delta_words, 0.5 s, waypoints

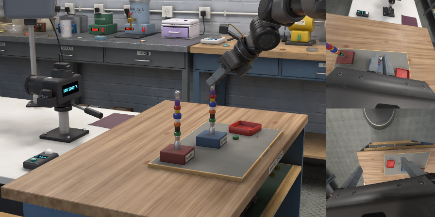R 465 129 1626, 0 100 0, -25 0 -97, 110. L 139 316 1506, -60 69 39, 55 0 83, 14. Camera 517, 0 25 97, 100 1 0

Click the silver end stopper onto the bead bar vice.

R left 2 down 1 away 1 tipaway 0 L down 3 tipright 1 close 14
